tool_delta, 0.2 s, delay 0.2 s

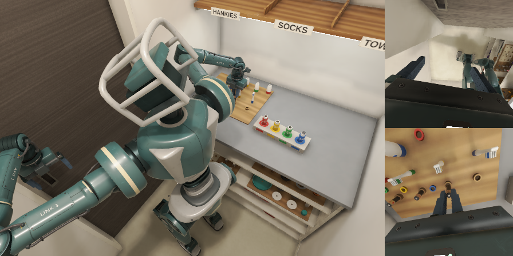R 185 860 971, 0 100 1, 77 1 -64, 12. L -592 692 382, 0 100 0, 72 0 70, 110. Base. Camera 943, -7 76 64, 100 9 0

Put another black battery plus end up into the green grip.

R490560464500500500495 L500500500 B500500500
